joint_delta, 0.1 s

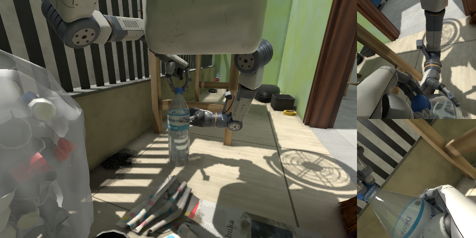R joints -38 -2 33 56 144 -82 -63, 155 -219 209, 69 73 0, 73 -69 1, 76, tips 15 1 125, 21 92 125, 4 93 125, -13 92 121, -28 94 107. L joints 52 -16 -89 83 80 -71 -49, 154 -219 322, 0 1 -100, 79 61 0, 23, tips 21 -28 124, 24 -66 125, 5 -65 125, -10 -42 56, -22 -42 51. Torso joints 55. Camera -92 381 427, 36 -87 -33, -93 -38 -1

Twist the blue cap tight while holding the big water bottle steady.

R501506497498497498503499t500498500i500501500m500501500r500501500l500501500 L502497500497505495492487t501501500i500499500m500499500r500500500l500500500
